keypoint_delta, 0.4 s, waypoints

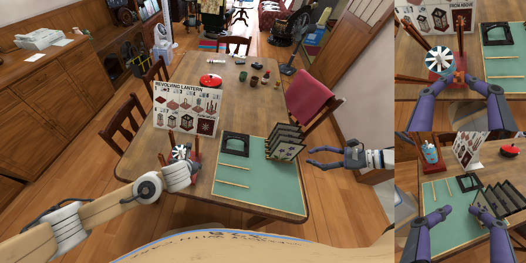R 457 537 303, -64 64 42, 56 1 83, 32, tips 0 -24 146, 0 24 146. L -33 576 297, 10 81 58, 98 2 -20, 11, tips 0 13 145, 0 -14 146. Base. Head -9 51. Camera 1506, 0 78 63, 100 0 0

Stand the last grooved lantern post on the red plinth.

R501501501502500503497499495t500501500i500500500 L500509500490499503510500499t500473484i500539475 B500500500 E496503
